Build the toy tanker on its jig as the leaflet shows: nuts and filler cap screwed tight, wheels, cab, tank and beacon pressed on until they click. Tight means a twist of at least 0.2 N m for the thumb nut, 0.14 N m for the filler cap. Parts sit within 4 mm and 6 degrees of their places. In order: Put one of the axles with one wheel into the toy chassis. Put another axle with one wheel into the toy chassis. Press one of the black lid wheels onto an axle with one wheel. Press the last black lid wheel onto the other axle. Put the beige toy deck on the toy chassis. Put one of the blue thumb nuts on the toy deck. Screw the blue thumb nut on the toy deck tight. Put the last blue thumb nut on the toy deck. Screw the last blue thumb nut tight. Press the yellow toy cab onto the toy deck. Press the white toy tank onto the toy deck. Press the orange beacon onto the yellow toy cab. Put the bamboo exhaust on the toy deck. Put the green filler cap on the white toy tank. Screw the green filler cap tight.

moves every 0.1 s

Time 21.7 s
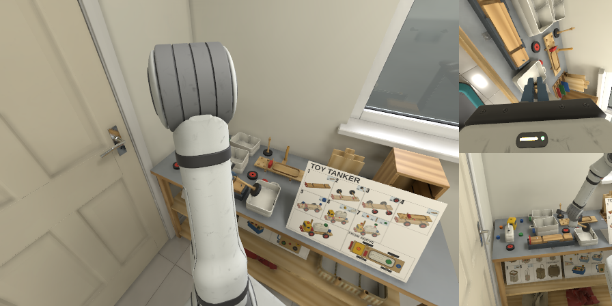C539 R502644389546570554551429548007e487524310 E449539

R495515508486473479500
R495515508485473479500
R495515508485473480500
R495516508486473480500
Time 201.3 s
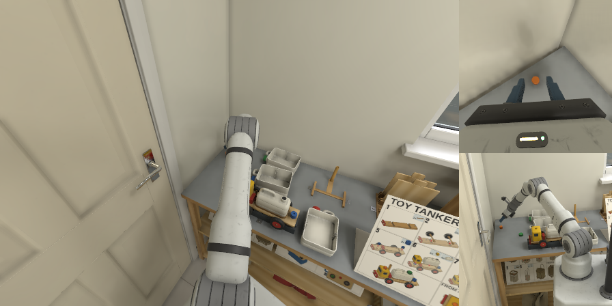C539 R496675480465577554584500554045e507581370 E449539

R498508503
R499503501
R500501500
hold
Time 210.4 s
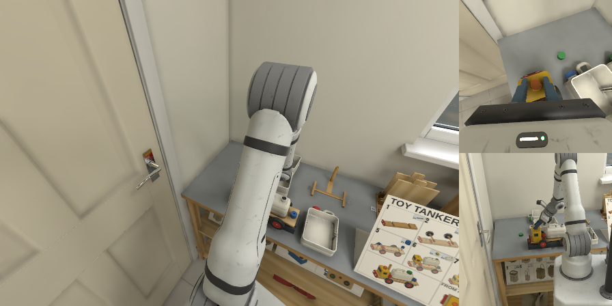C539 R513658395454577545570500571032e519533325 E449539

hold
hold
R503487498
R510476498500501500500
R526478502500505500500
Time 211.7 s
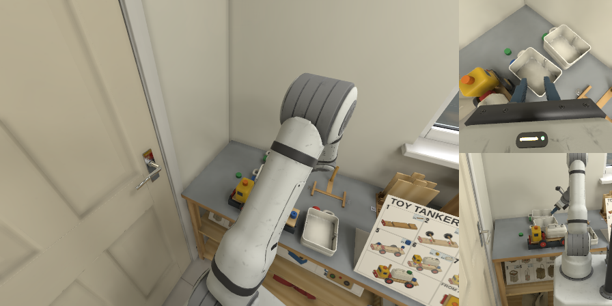C539 R563650407476577560593500537035e535538323 E449539

R560502516501516500500
R560501516501515499500
R560501516500515499500
R560502516500515500500
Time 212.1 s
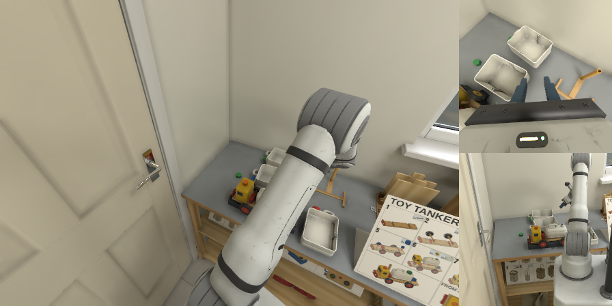C539 R589651414490577564599500515035e545545326 E449539

R559502515500515500500
R557501515500515499500
R553501514501514499500
R548502513501513499500
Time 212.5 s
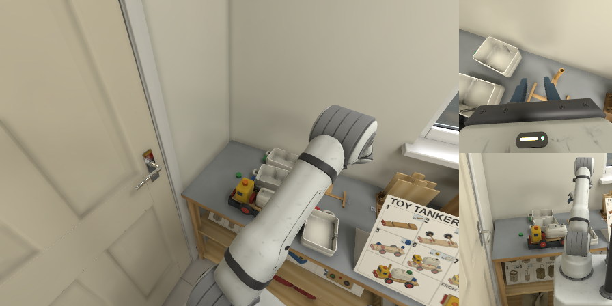C539 R614651420504577564600500494035e554555330 E449539

R542503512500511499503
R532506511500509500500
R524510510500507500500
R515512508
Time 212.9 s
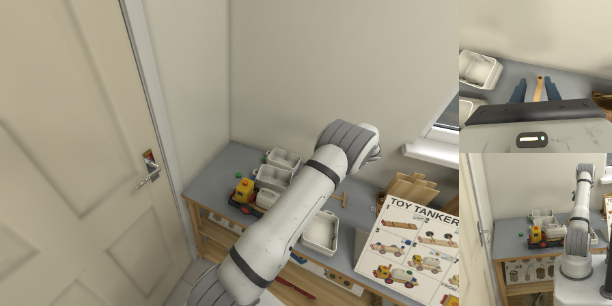C539 R629654425512577563598501480038e560565334 E449539

R506511506
R501507503
R500503502
hold
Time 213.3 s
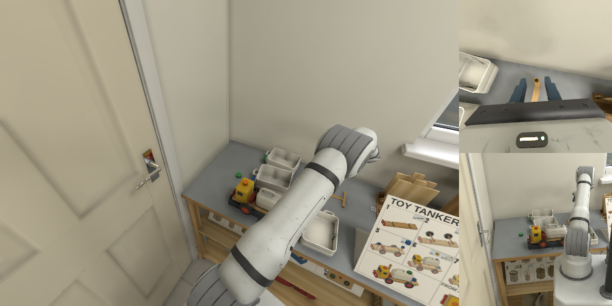C539 R631657426513577563598500479038e562569335 E449539

hold
hold
R501508502500501500496
R502516504500501500492
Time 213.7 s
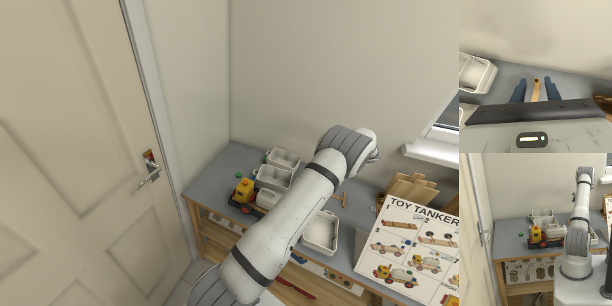C539 R631659427514577563598500479038e562570336 E449539

R501520506
R501519506501500499495
R501517506
R501514505
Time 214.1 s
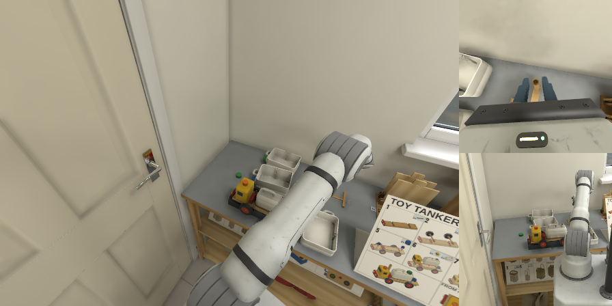C539 R631667429514576563598500478027e564576338 E449539

R501510504
R501508503
hold
R500501501500500500480
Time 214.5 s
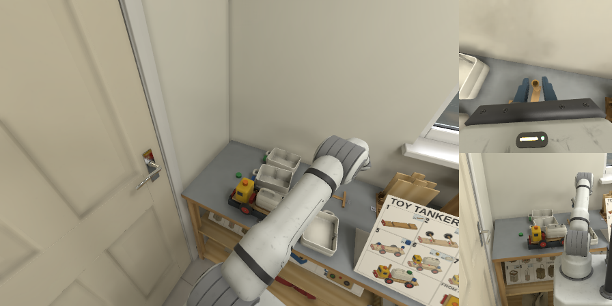C539 R632671430514576563598500478027e564579339 E449539

hold
hold
hold
hold
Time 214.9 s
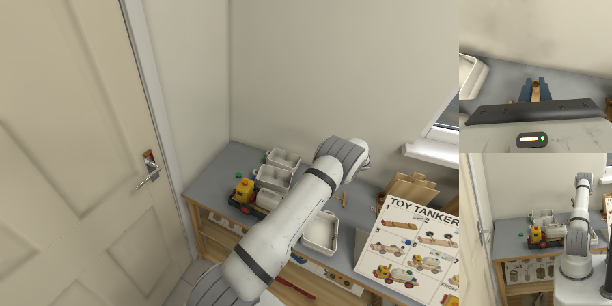C539 R632671431514576563598500478014e564579340 E449539

hold
hold
hold
R500486500
R498472499
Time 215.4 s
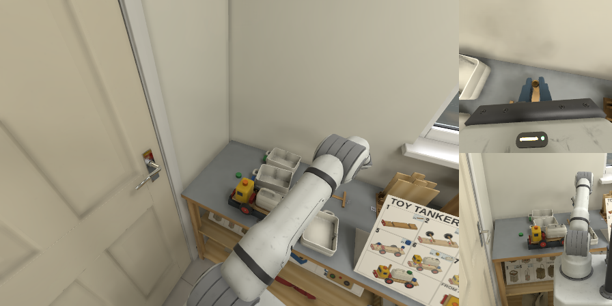C539 R632667431514576563598500478013e564578339 E449539

R491460497501499499500
R481457496501498499500
R465464492501495500500
R450476488501493502500
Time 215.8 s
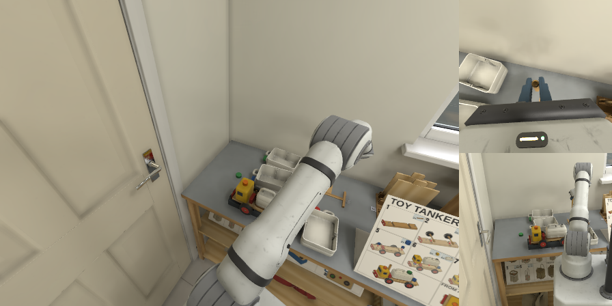C539 R620651428512575565599499483013e557563335 E449539

R444484485500493502500
R442488484499493502500
R441490483499493502500
R441492482499493502500
